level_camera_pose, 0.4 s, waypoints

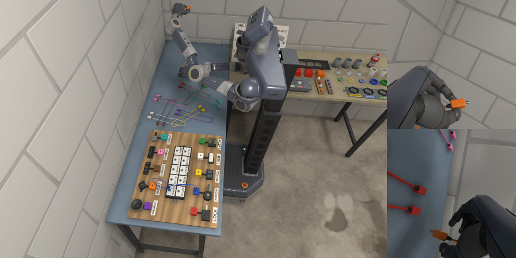R -83 1208 1468, -36 58 73, -90 0 -44, 18, tips 15 23 124, 15 71 126, 6 43 74, -10 40 66, -21 39 59. L -39 731 1503, 66 29 69, 60 35 -72, 2, tips 15 -34 124, 16 -57 125, 6 -45 62, -10 -43 56, -22 -42 51. Base. Camera 1289, 0 79 61, 100 0 0
R479802617464558573410500456018t500500500i500500500m500500500r500500500l500500500 L490683626566529569560535428002t500500500i500500500m500500500r500500500l500500500 B500500500

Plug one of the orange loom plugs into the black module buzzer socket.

L490683626566529569560535428000t502482494i503517493l501501501
